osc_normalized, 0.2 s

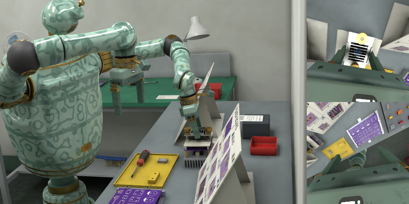R 465 -120 345, 0 0 -100, 0 -100 0, 110. L 482 274 118, 18 8 -98, 36 -93 -1, 66. Base. Camera 1280 -1210 754, -53 80 -29, 84 53 -8

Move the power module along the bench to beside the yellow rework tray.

[0.000, 0.000, 0.000, 0.000, 0.000, 0.000, -1.00, 0.001, -0.002, -0.022, 0.000, 0.000, 0.000, -0.01, 0.000, 0.000, 0.000]
